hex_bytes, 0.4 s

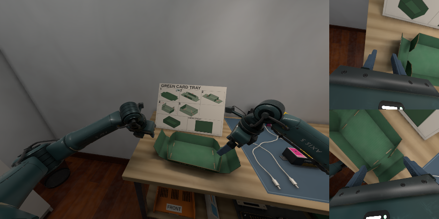R 261 356 341, -24 93 27, 70 -2 72, 103. L -83 368 420, 15 87 48, 96 -2 -27, 41. Base. Camera 463, 0 48 88, 100 0 0

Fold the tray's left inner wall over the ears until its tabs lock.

81B7E989094075D47D0F67BE80887B8237FA8179FF800800800
